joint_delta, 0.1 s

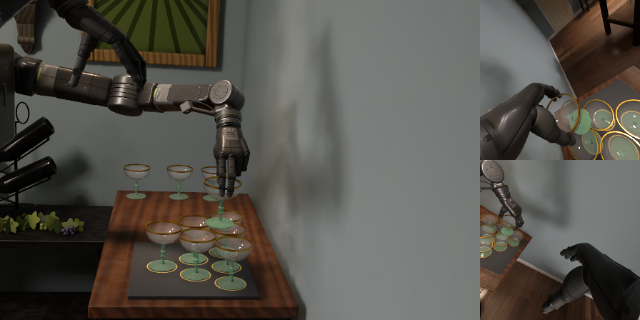R joints 119 68 -71 118 -88 101 -130, 373 -292 501, 0 0 -100, 100 0 0, 96, tips 15 -12 123, 21 106 124, 4 106 125, -13 107 122, -28 104 102. L joints 81 5 -65 41 94 -74 -52, 604 -23 241, 0 0 -100, -13 99 0, 83, tips 15 2 125, 24 -96 126, 6 -96 126, -10 -43 56, -22 -42 51. Torso joints 331. Camera 559 -1388 641, 6 97 -24, 100 -4 6

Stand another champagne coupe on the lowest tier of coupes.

L480504506504499518481485t500489501i499507501m500505500r500501500l501501501
